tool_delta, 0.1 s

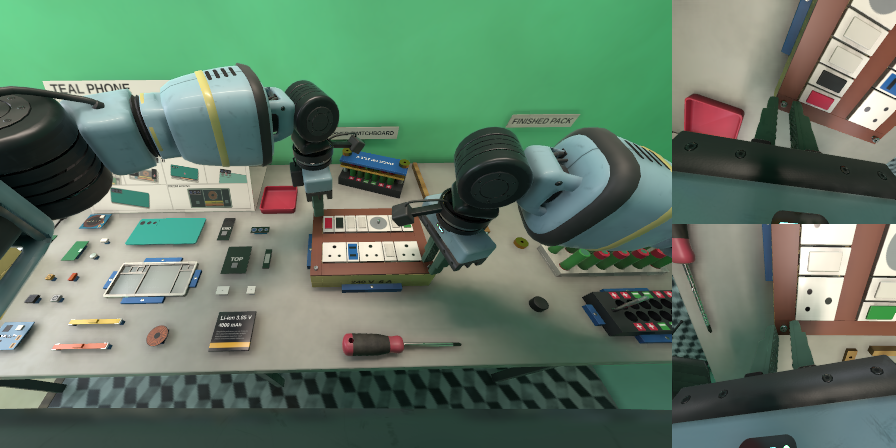R 175 378 225, 0 100 0, -25 0 97, 16. L -40 378 364, 0 100 0, 19 0 -98, 15. Base. Head 0 50. Camera 448, 0 77 64, 100 0 0

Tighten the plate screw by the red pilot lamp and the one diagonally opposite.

R500500500500500443500 L500500500500500444500 B500500500 E500500
